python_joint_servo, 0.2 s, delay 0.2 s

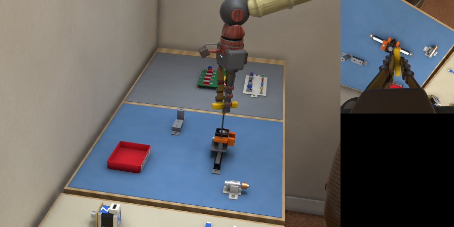R joints -30 -17 66 60 0 70 168, 500 272 185, 1 0 -100, -67 75 -1, 14. Torso joints 134. Camera 54 1682 844, 36 -83 -43, -91 -42 4
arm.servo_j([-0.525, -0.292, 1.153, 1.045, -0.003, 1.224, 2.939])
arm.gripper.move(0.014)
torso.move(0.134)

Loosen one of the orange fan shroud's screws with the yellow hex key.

arm.servo_j([-0.525, -0.269, 1.123, 1.059, -0.004, 1.225, 2.065])
arm.gripper.move(0.000)
